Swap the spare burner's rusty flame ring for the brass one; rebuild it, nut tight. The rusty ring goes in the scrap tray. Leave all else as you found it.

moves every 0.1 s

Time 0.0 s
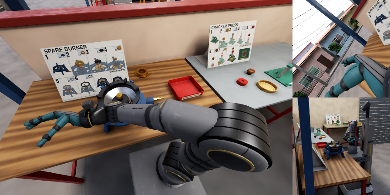C550 R424573278440485421420514558081t513490603i518589604m503590605e535545266

R501499501
R501497501
R501491501e500491500
R500482501e499482500
R500473501e500474500
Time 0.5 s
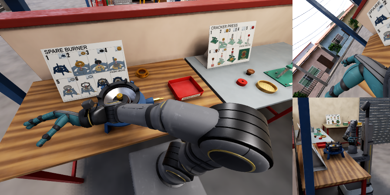C550 R424573278440485421420514558081t513490603i518589604m503590605e535545266

R500466501e502472499
R501466501e502472499
R501467501e502472499
R501470501e501472500
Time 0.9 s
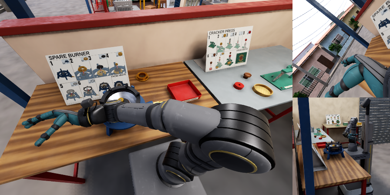C550 R424572279440485421420514558081t513490603i518589604m503590605e536545265

R501472501e500472500
R501473501e499472500
R501477501e497471501
R500485501e497478502
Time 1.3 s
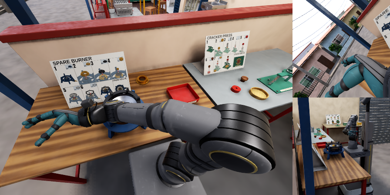C550 R424572278440485421420514558081t513490603i518589604m503590605e536545265

hold
hold
hold
hold
hold
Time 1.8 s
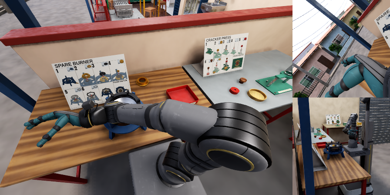C550 R424574279440485421420514558081t513490603i518589604m503590605e535545266

B495505500
R501499501 B485514500
B473524501
B464532501
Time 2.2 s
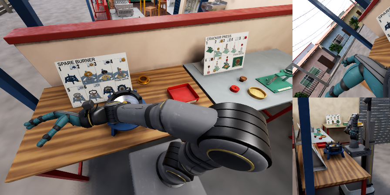C550 R424573278440485421420514558081t513490603i518589604m503590605e535545265

B459538501
B457540501
B458538501
B463534500
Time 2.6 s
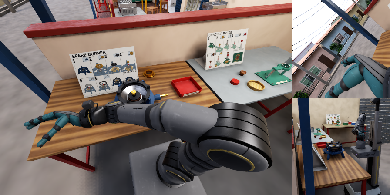C550 R424573279440485421420514558081t513490603i518589604m503590605e535545266

B472526500
B482516501
hold
hold
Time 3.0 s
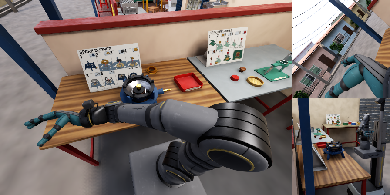C550 R424573279440485421420514559081t513490603i518589604m503590605e536545267

hold
hold
hold
hold
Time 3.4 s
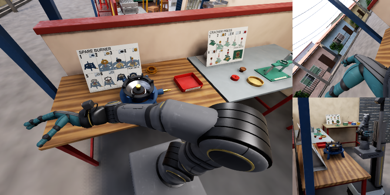C550 R424573278440485421420514558081t513490603i518589604m503590605e535545266

hold
Rm500498500
Ri498500500m500483498
Ri496500500m500460486
Ri496500500m501452466
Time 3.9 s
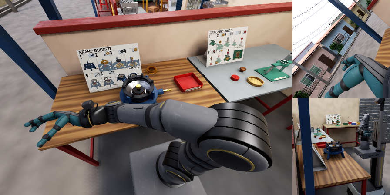C550 R424573278440485421420514558068t513490603i515589604m504551592e535545266

Ri497500500m502466461
Rm502486471
Rm501497487
hold
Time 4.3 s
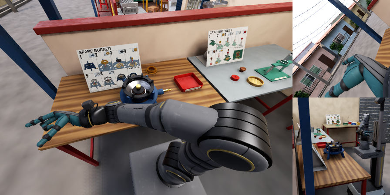C550 R424573278440485421420514558061t513490603i513589604m505537563e535545266

Rt500501500i500499500
R500502502502499498500t500506501i500494501
R500504503505497496500t500512501i500489501
R500508506509494492500t500515501i500485501
R500513508512492488500t500513500i500486500
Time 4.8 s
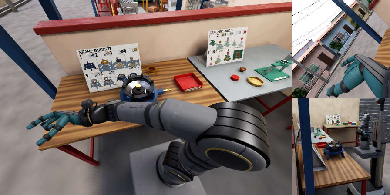C550 R424575279442490419419514557044t513500605i513578605m505537563e535545266

R501518513515492485500t500512500i500487500
R502521517517493483500t500513500i500488500
R504522523518494482500t500513500i500489500
R506523527518495481500t500510500i500495500
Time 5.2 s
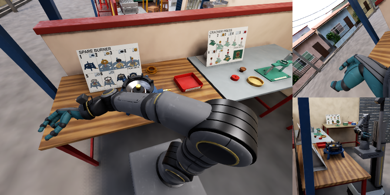C550 R425581283449513415417519553022t513515605i513562605m505537563e532545268

R508523532518497480500t500502500i500496500
R510523535519499480500t500503500
R512522540519501480500t500506498i500491498m500500499
R514521543519502480500t500500499i499500500m499500500
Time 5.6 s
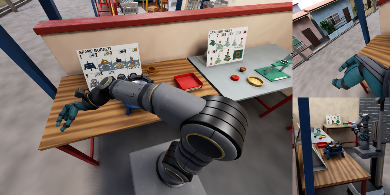C550 R427590293457540419421525555013t513521604i513557605m505537562e529545270

R516519547519504480500t500506499i500495499m500500499
R518518549519505481500t500498501i500503501m500500501
R519515552519506481500
R521513554519507482500
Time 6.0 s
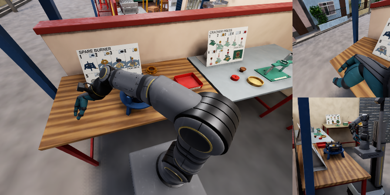C550 R433596308464563431429529564012t513522604i513556605m505536563e526545272

R523510556519508482500
R525508557519509483500
R527504558519510483500m500500499
R528501558519510483500
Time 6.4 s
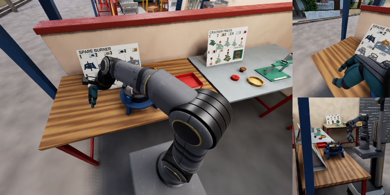C550 R440600325472581448441528576014t513521605i513557605m505537563e524545275

R530498559519511484500
R531495559520511484500
R533492558520512485500
R534489557520512485500
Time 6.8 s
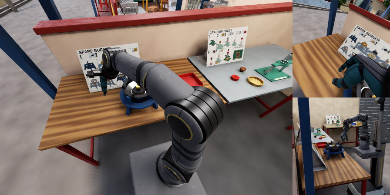C550 R450599344482593469454520587014t513521605i513557605m505537562e523546277

R535487556520512486500
R535486554520512486500
R531492547518511488500
R526503539515509490500
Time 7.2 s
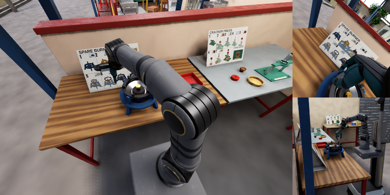C550 R461596361494599490468507595014t513521605i513557605m505537562e521546279

R519518528511506493500
R512531518
R507534510
R504531505
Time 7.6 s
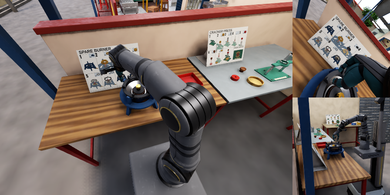C550 R466603369500600499473500596014t513521605i513557605m505537562e520547280

R502521502
hold
R501505500
hold
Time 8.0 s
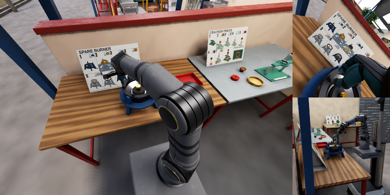C550 R466608369500600500473500596014t513521605i513557605m505537562e519547281

hold
hold
R501506501500501500500
R501513501
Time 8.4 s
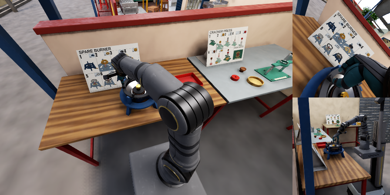C550 R466609369500600500474500597014t513521605i513557605m505537562e519547281

R501519501
R501521500500501500500
R501520500
R501515500
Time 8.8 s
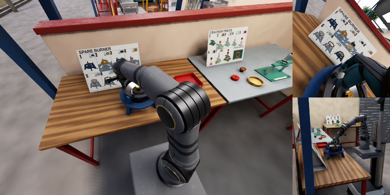C550 R466615369500600500475500597014t513521605i513557605m505537562e518547282

R501510500
hold
hold
hold
hold
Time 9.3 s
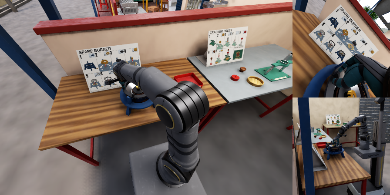C550 R466617369500600500475500597014t513521605i513557605m505537562e518548282

Rt500505500i500495500
hold
Rt500505500i500495500
Rt500505500i500495500
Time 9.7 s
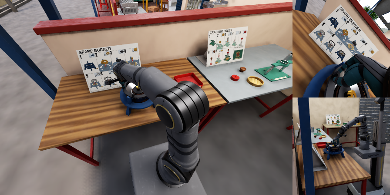C550 R466617369500600500475500597006t513526605i513553606m505536562e518548282

Rt500504500i500495500
Rt500505500i501494500
Rt500505500i501494500
Rt499501499i500498499
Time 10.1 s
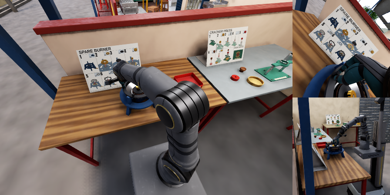C550 R466617369500600500475500597001t513529605i514549606m505536562e518548282

Rt502520491i504479490m500500499
Rt506538476i509463473m500500497
Rt509546462i512456458
Rt508545463i512457459m500500497
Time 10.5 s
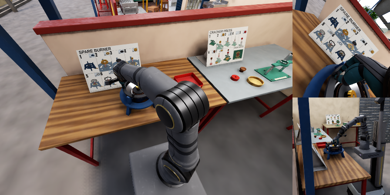C550 R466617369500600500475500597000t513532603i513548605m505537559e518548282

Rm500500497
Rt508542465i512455458
Rt508541467i513454457m500500497
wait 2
Rm500500498
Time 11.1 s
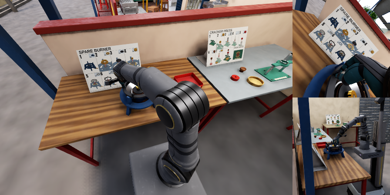C550 R466617369500600500475500597000t513535602i513550605m505537555e518548282

R501498501
R502497501
Rt508540468m500501498
hold
R501498501
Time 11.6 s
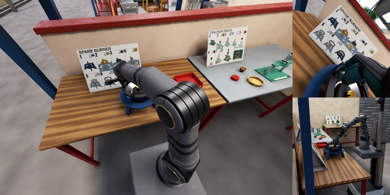C550 R467617369500600500475500597000t514535602i513550605m506538553e518547282

hold
hold
R503493501498500504500
R505487502497500508500
R507479502496500512500
